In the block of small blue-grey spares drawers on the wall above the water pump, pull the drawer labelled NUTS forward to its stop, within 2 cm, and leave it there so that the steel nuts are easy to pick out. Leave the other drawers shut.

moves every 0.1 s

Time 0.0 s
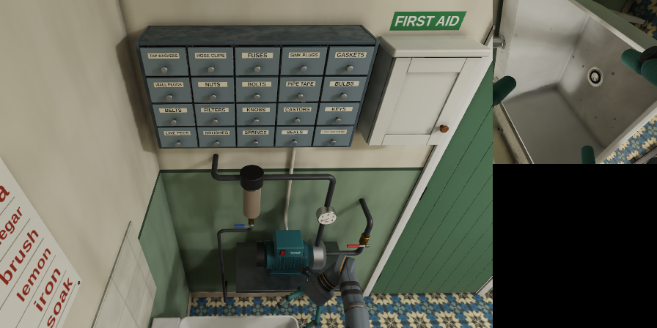C541 R537794374434571475512544589128e584750334

hold
R500499500
R500495500e500495500
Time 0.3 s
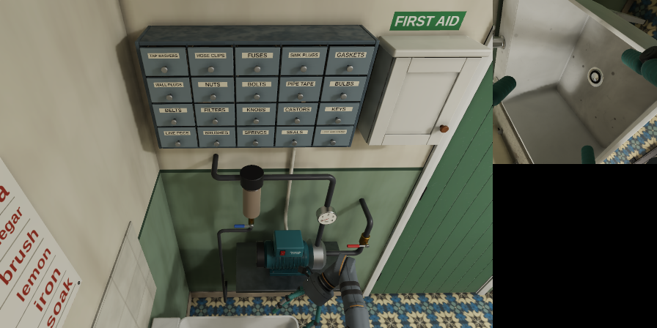C541 R537794374434570475512544589128e584750334

R500490500e500489500
R500485500e500484500
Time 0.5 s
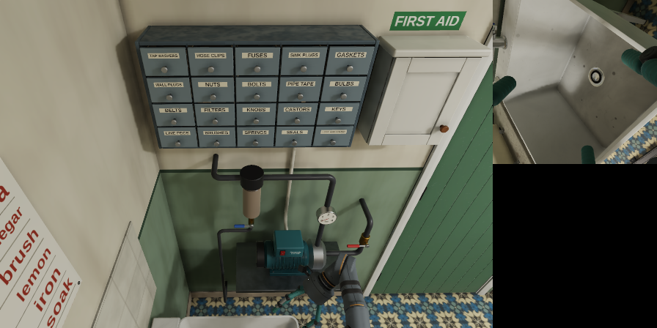C541 R537792374434571475512544589128e584748334

R500482500e500481500
R500477500e500479500
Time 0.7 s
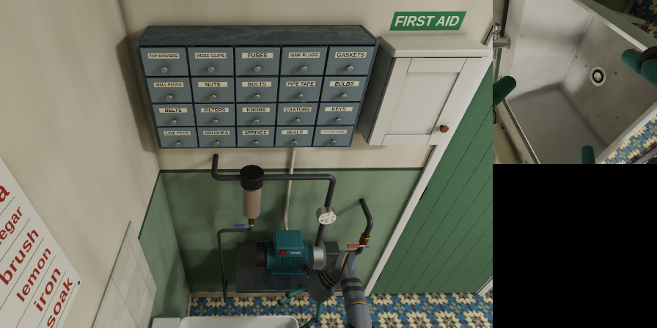C541 R536789374434570475512544589128e584744334

R500473500e500479501
R500475500e500480501
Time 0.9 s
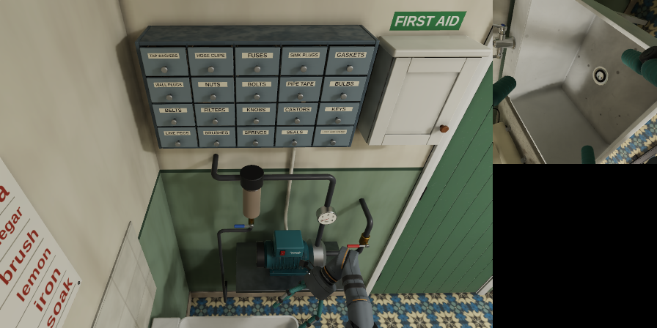C541 R537782374434571475512543589128e584740334

R500478500e500480500
R500480500e500479500
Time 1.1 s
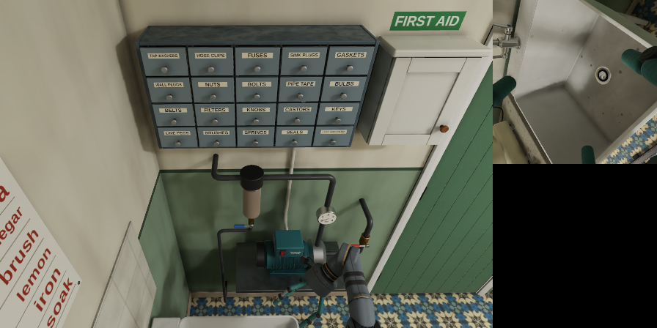C541 R536778374434571475512543589128e584735334

R500481500e500479500
R500480500e500479500
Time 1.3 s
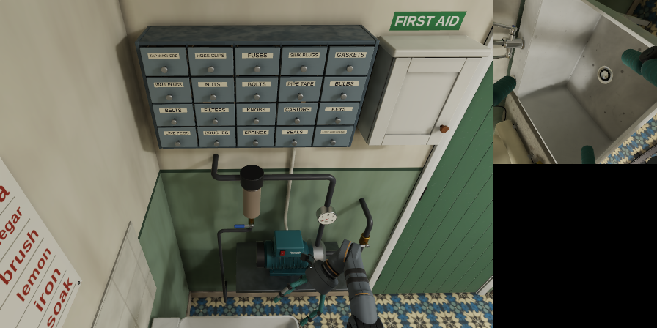C541 R536773374434571475512543589128e584731334

R500479500e500479500
R500479500e500479500
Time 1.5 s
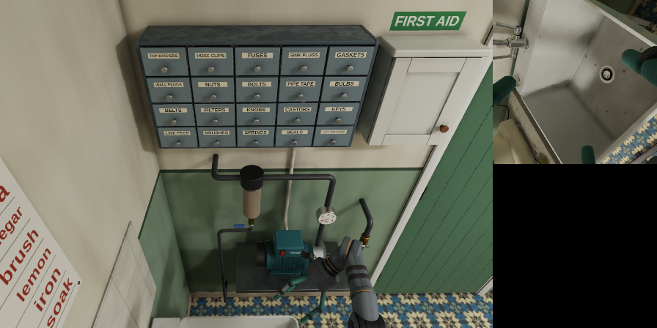C541 R536769374434571475512544589128e584726334

R500479500e500479500
R500480500e500479500
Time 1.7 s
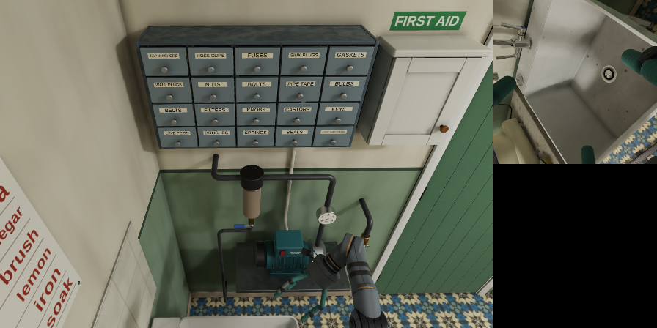C541 R536764374434571475512544589128e584722334

R500479500e500479500
R500480500e500479500
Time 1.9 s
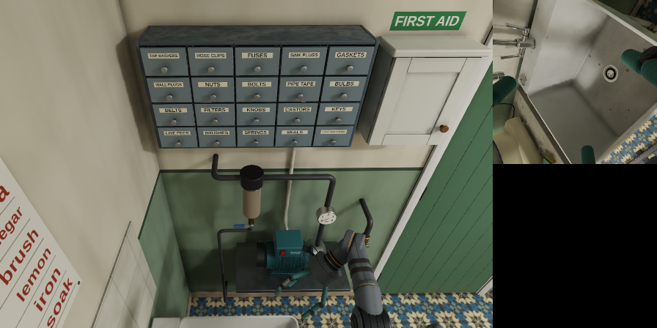C541 R536760374434571475512544589128e584717334

R500480500e500479500
R500480500e500479500
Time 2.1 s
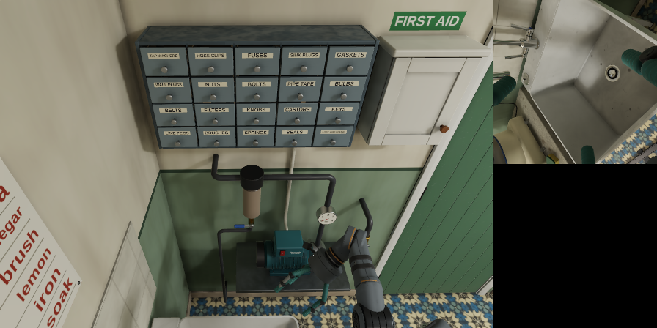C541 R536755374434571475512543589128e584713334

R500479500e500479500
R500478500e500479500
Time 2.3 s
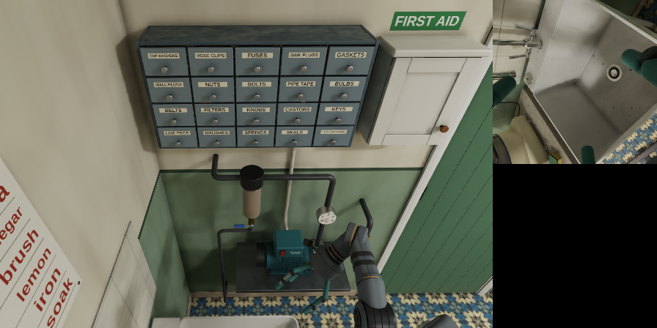C541 R537751374434571475512543589128e584708334

R500478500e500479500
R500480500e500479500
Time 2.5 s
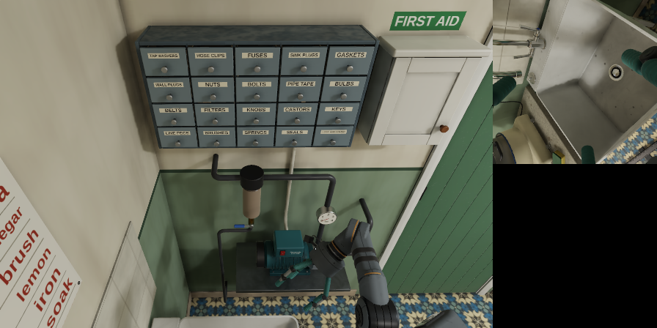C541 R536746374434571475512543589128e584704334

R500480500e500479500
R500480500e500479500
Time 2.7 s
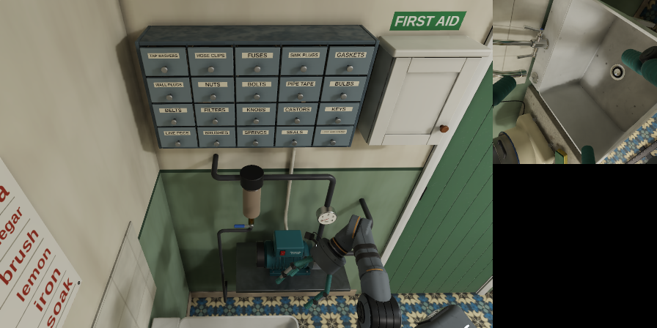C541 R536742374434571475512543589128e584699334

R500480500e500479500
R500484500e500479499
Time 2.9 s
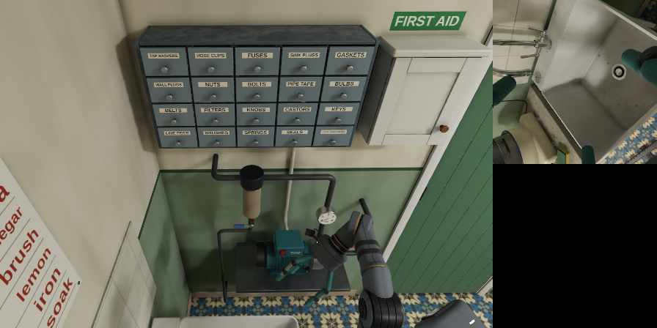C541 R537737374434571475512543589128e584695334

R500488500e500483499
R500493500e500490499
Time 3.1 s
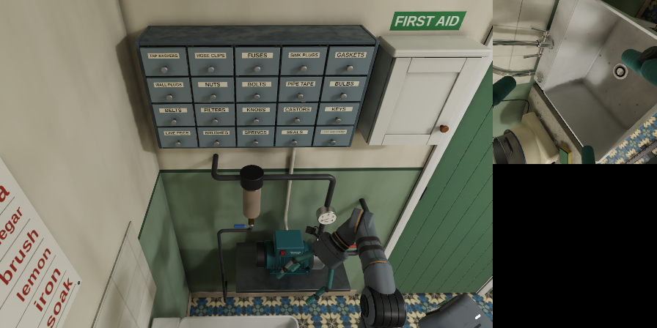C541 R537735374434570475512544589128e584690334

hold
hold
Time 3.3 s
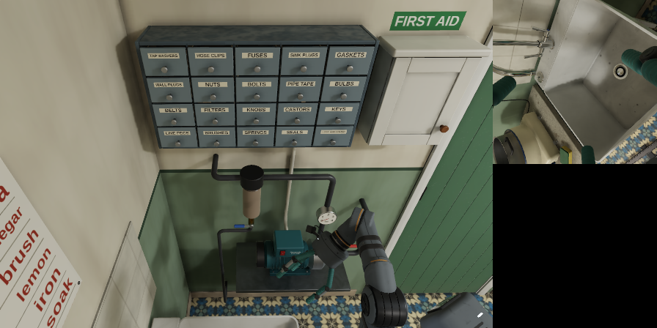C541 R537734374434571475512543589128e584690334

hold
hold
R500499500
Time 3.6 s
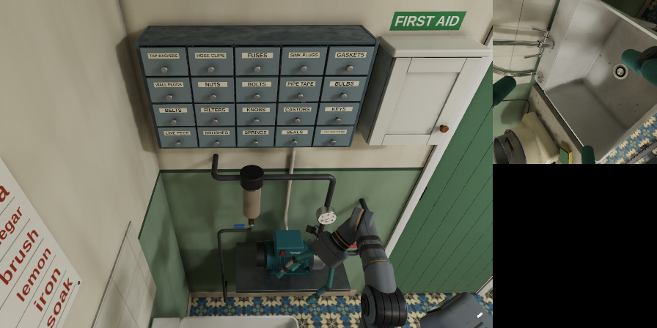C541 R537734374434571475512543589128e584690334

R500496500e500497500
R500491500e500492500
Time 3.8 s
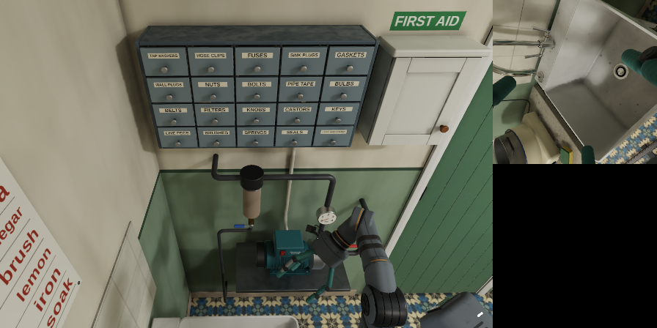C541 R537733374434570475512544589128e584689334

R500486500e500486500
R500482500e500481500
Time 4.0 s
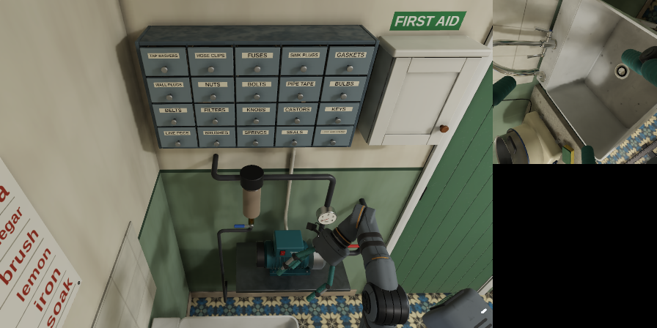C541 R537729374434571475512544589128e584687334

R500478500e500479500
R500475500e500479501
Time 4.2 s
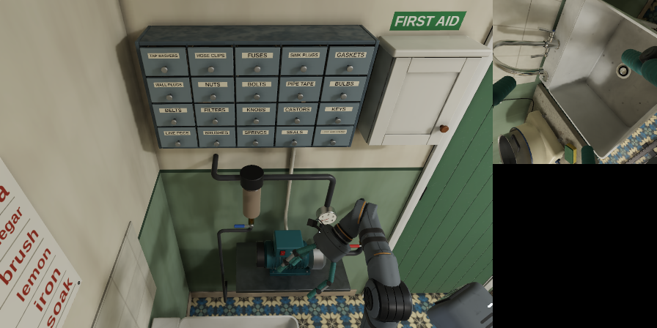C541 R537724374434571475512544589128e584682334

R500474500e500479501
R500477500e500479500
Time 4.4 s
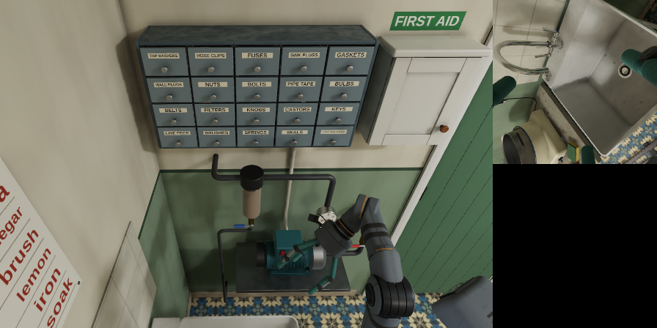C541 R536719374434571475512543589128e584677334

R500480500e500479500
R500480500e500479500
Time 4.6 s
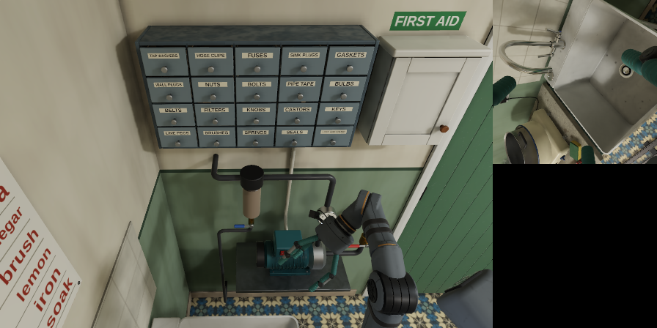C541 R537715374434571475512543589128e584673334

R500478500e500479500
R500478500e500479500
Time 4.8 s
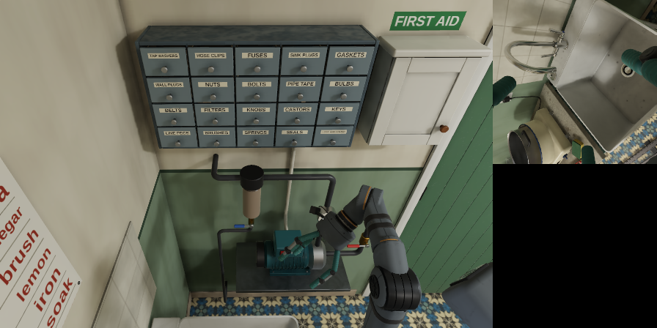C541 R537710374434571475512544589128e584668334

R500480500e500479500
R500479500e500479500
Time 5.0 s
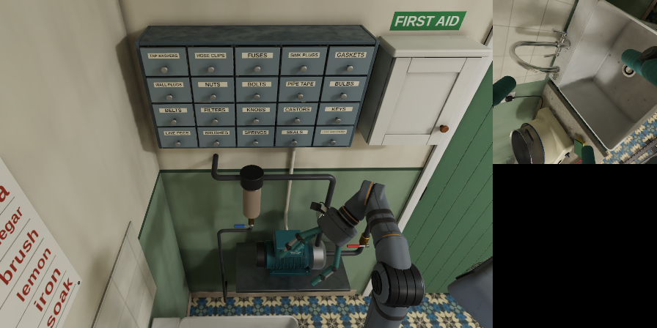C541 R537705374434571475512543589128e584664334

R500479500e500479500
R500479500e500479500
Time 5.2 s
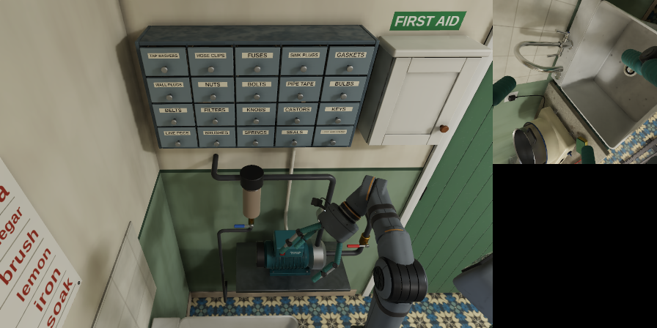C541 R537701374434571475512543589128e584659334

R500480500e500479500
R500480500e500479500
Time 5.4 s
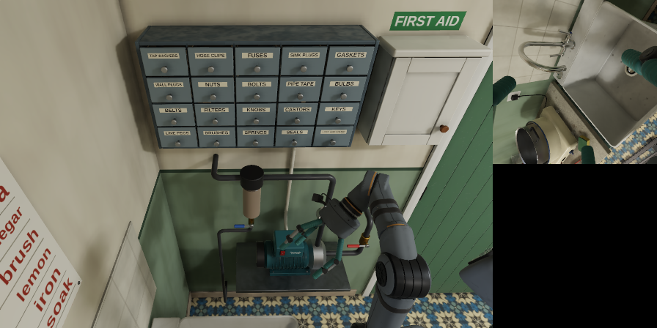C541 R537696374434571475512543589128e584655334

R500479500e500479500
R500479500e500479500
